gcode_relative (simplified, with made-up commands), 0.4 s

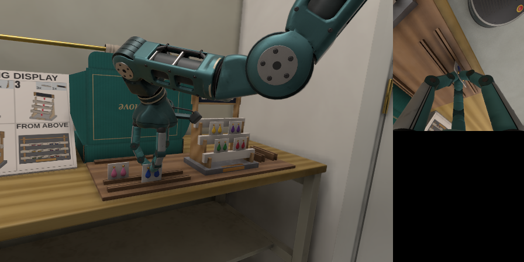R 457 233 61, 6 1 -100, -58 82 -3, 1, tips 0 -8 153, 9 5 153, -7 4 152. Base. Camera -99 390 254, 89 -42 -19, -42 -90 6

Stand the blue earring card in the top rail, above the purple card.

G91 G1 X-0.2 Y-0.1 Z10.3 A0.0 B0.0 C0.0 S0.0
